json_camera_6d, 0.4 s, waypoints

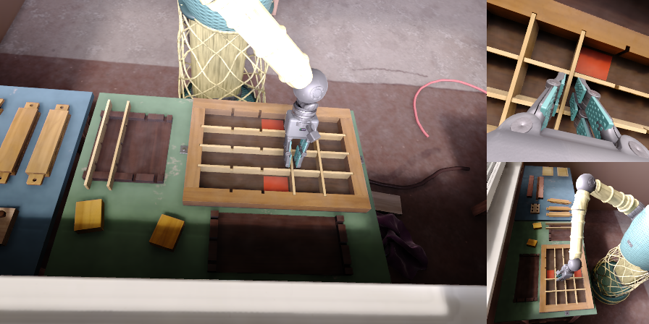R 147 -13 947, -9 78 62, -99 -5 -9, 20. Camera 836, 10 -50 -86
{"arm": {"position": [0.147, -0.013, 0.947], "rotation": [0.036, 0.627, -0.778, -0.995, -0.051, -0.087], "gripper": 0.020}}

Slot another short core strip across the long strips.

{"arm": {"position": [0.131, -0.029, 0.919], "rotation": [0.036, 0.628, -0.778, -0.995, -0.052, -0.088], "gripper": 0.020}}
